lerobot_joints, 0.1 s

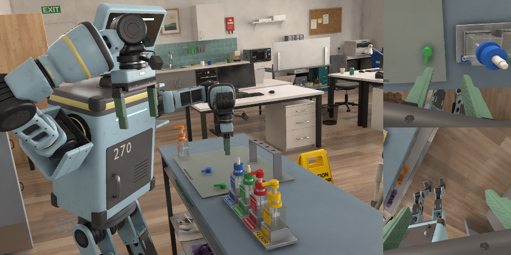R joints 146 50 -96 101 -55 111 -124, 361 -269 1335, 0 0 -100, 0 -100 0, 110. L joints 102 73 -89 132 -88 92 -93, 323 315 1052, -1 0 -100, 48 -88 0, 42. Torso joints 505. Base. Camera 886 -922 1515, -49 84 -25, 87 48 -9
{"right_j1.pos": 145.8, "right_j2.pos": 49.9, "right_j3.pos": -96.3, "right_j4.pos": 100.8, "right_j5.pos": -54.9, "right_j6.pos": 111.5, "right_j7.pos": -123.7, "right_grip.pos": 100, "left_j1.pos": 101.9, "left_j2.pos": 73.2, "left_j3.pos": -89.0, "left_j4.pos": 131.9, "left_j5.pos": -87.8, "left_j6.pos": 91.6, "left_j7.pos": -92.5, "left_grip.pos": 38, "t1.pos": 505.3, "forward.pos": 0.0, "left.pos": 0.0, "turn_left.pos": 0.0}

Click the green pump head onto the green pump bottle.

{"right_j1.pos": 145.8, "right_j2.pos": 49.9, "right_j3.pos": -96.3, "right_j4.pos": 100.8, "right_j5.pos": -55.0, "right_j6.pos": 111.5, "right_j7.pos": -123.8, "right_grip.pos": 100, "left_j1.pos": 96.8, "left_j2.pos": 80.2, "left_j3.pos": -91.5, "left_j4.pos": 135.7, "left_j5.pos": -93.8, "left_j6.pos": 87.1, "left_j7.pos": -98.6, "left_grip.pos": 38, "t1.pos": 505.3, "forward.pos": 0.0, "left.pos": 0.0, "turn_left.pos": 0.0}
